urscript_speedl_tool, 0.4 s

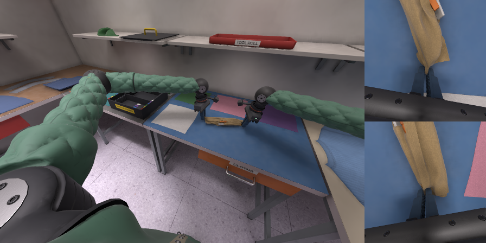R 371 496 544, -12 99 11, 14 -9 99, 5. L 135 495 610, 17 98 -7, -59 5 -81, 7. Base. Camera 1273, 0 66 76, 100 0 0

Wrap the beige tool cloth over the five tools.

speedl(in_tool([0.001, 0.000, 0.000, 0.00, 0.00, 0.00]), a=5) # right
rq_move(255) # right
speedl(in_tool([0.000, 0.000, 0.000, 0.00, 0.00, 0.00]), a=5) # left
rq_move(237) # left
set_base([0.000, 0.000, 0.000])
